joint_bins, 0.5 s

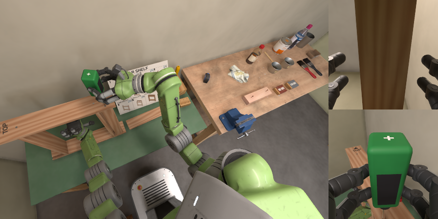R joints -16 11 75 74 80 -115 112, 522 103 576, 46 83 -32, 88 -48 5, 34, tips 19 -21 144, 18 30 147, -18 29 147, -18 -22 143. L joints 11 36 -5 38 -58 144 -46, 557 290 366, 0 -2 100, 100 0 0, 105, tips 18 60 147, 18 -60 147, -18 -60 147, -18 60 147. Torso joints 754. Base. Camera 175 56 1035, 35 -27 -90, -41 -90 11

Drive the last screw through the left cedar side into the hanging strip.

128 126 128 130 128 128 128 39 128 128 128 128 128 128 128 128 128 128 128 128 128 128 128 128 128 128 128 211 128 128 128 128 128 128 128 128 128 128 128 128 128 128 128 128
